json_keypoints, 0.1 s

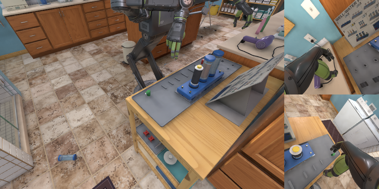R 447 -266 1038, -4 12 -99, 45 -88 -12, 76, tips 15 1 124, 24 92 126, 6 92 125, -10 40 66, -21 40 59. L 495 321 1048, 4 0 -100, -100 0 -4, 41, tips 15 -19 124, 23 -74 126, 6 -75 126, -10 -40 66, -22 -39 60. Base. Camera 861 -816 1379, -57 42 -70, 62 78 -3
{"right": {"points": [452.3, -280.3, 1157.0, 425.6, -223.9, 1043.8, 469.1, -308.7, 1032.0], "thumb": [15.1, 1.1, 124.2], "index": [23.9, 92.1, 125.7], "middle": [6.4, 92.2, 125.1], "ring": [-10.1, 40.3, 66.0], "little": [-21.1, 39.5, 59.2]}, "left": {"points": [490.4, 321.8, 1167.9, 465.0, 321.3, 1046.8, 525.6, 321.1, 1049.2], "thumb": [15.4, -19.1, 124.2], "index": [23.4, -74.4, 125.5], "middle": [6.3, -75.0, 125.8], "ring": [-9.8, -40.2, 65.7], "little": [-21.7, -39.3, 59.6]}, "base": [0.0, 0.0, 0.000]}

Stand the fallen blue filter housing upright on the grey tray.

{"right": {"points": [423.1, -322.9, 1161.9, 391.7, -270.0, 1048.2, 441.7, -351.3, 1037.2], "thumb": [15.3, 1.1, 124.2], "index": [24.5, 92.8, 125.4], "middle": [6.3, 92.4, 125.1], "ring": [-10.1, 40.2, 65.9], "little": [-20.8, 39.5, 59.3]}, "left": {"points": [490.5, 321.2, 1168.1, 465.1, 320.8, 1047.0, 525.7, 320.5, 1049.4], "thumb": [15.3, -18.5, 124.3], "index": [23.6, -75.2, 125.6], "middle": [6.3, -75.3, 125.8], "ring": [-9.8, -40.2, 65.8], "little": [-21.3, -39.2, 58.9]}}
